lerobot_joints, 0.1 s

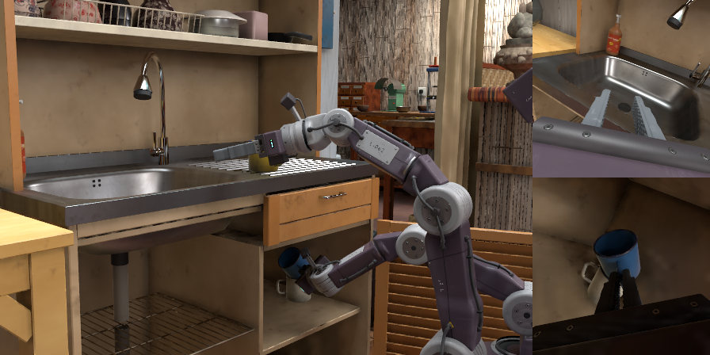R joints -20 57 69 -101 57 -97, 718 -169 117, 79 -58 -19, -32 -66 68, 8. L joints 10 0 64 -21 42 -160, 530 339 524, 88 41 -24, 42 -91 0, 38. Torso joints 49. Camera -413 1211 651, 68 -72 -14, -73 -68 1
{"right_j1.pos": -20.5, "right_j2.pos": 57.1, "right_j3.pos": 68.8, "right_j4.pos": -101.2, "right_j5.pos": 56.6, "right_j6.pos": -97.5, "right_grip.pos": 7, "left_j1.pos": 10.4, "left_j2.pos": -0.3, "left_j3.pos": 64.2, "left_j4.pos": -21.2, "left_j5.pos": 42.3, "left_j6.pos": -160.4, "left_grip.pos": 34, "t1.pos": 49.4}

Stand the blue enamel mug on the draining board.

{"right_j1.pos": -17.4, "right_j2.pos": 50.1, "right_j3.pos": 83.4, "right_j4.pos": -114.1, "right_j5.pos": 51.1, "right_j6.pos": -86.5, "right_grip.pos": 0, "left_j1.pos": 10.4, "left_j2.pos": -0.3, "left_j3.pos": 64.1, "left_j4.pos": -21.2, "left_j5.pos": 42.4, "left_j6.pos": -160.4, "left_grip.pos": 34, "t1.pos": 49.3}
